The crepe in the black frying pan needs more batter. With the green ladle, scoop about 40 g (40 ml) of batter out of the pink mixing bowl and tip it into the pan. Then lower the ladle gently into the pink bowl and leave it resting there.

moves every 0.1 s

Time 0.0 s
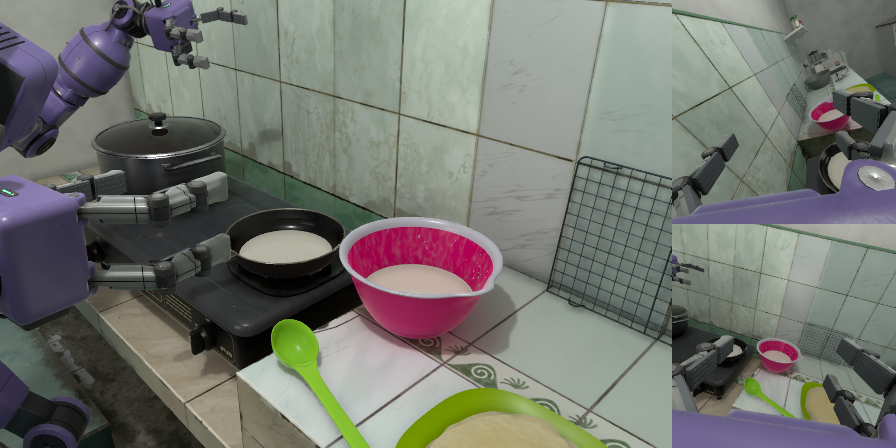C527 R461553368560507579580498440128e372615316 L447545546587507452452529417128e333597559

L500500500500500500497
R500500498 L506497498501498499500
R499499495 L516492496503496497489
R498498490 L531485492505493495500
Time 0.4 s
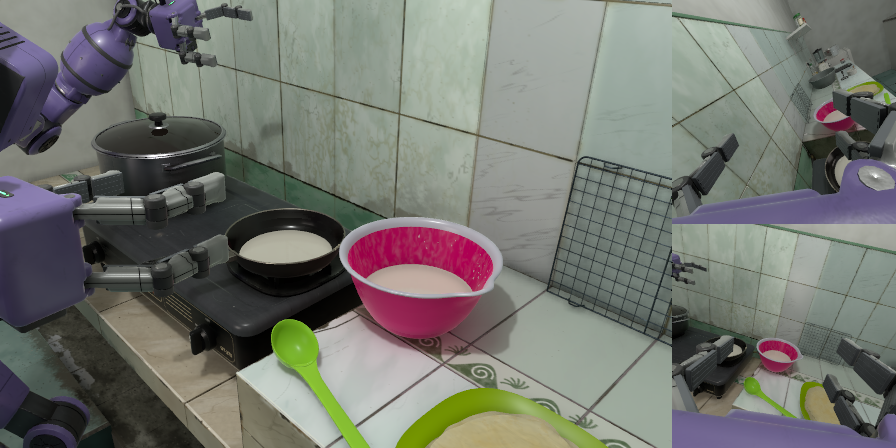C527 R461553366560507579580498439128e372615316 L452542545589506456456533416128e334596560

R497497485 L544479489506490492479
R496496480 L553477483504490491500
R496496475 L557477478502491490488
R496495476 L558485471498495492500
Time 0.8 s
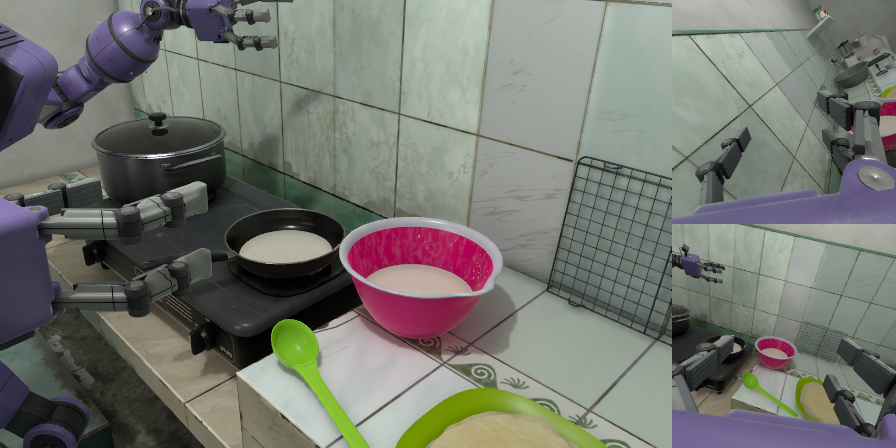C527 R459551357561507579580498439128e370613314 L476533536595495468473542413098e346584568

R496495479 L556496465494499495492e547480509
R497497484 L554506462492501499500e552491503
R499498490 L551514460492503503494e554498498
R500499495 L547520456492505506500
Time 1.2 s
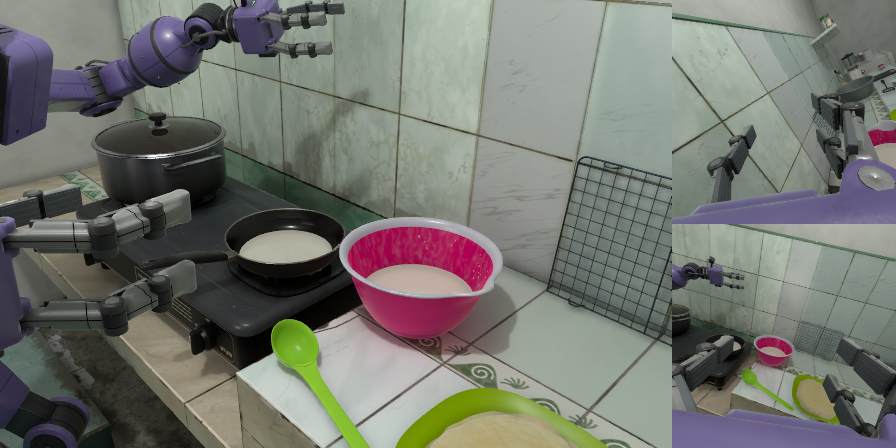C527 R458549351560507579580498439128e370612312 L499536519594492466470531410086e368578569

L544525454492507508496
L539527451493508509500
L534528448494508510497
L530529444495508511500
